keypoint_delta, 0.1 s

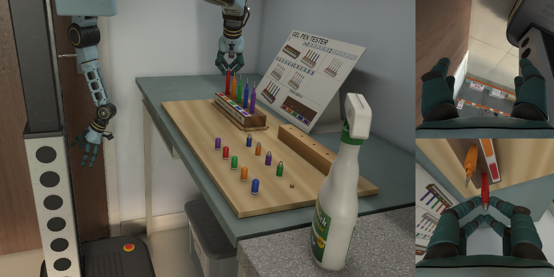R 86 264 1227, 1 91 42, -100 0 2, 10, tips 18 -12 131, 19 14 131, -19 5 131, -19 -7 130. L -499 680 1344, -51 86 -8, 55 25 -79, 112, tips 19 66 131, 19 -66 131, -19 -66 131, -19 66 131. Base. Camera 1323, 2 40 92, 100 -5 0

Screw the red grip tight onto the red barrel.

R480500507542499471568499492t500507497i500487495m500491495r500509496 L500500500500500500500500500r500500500 B500500500
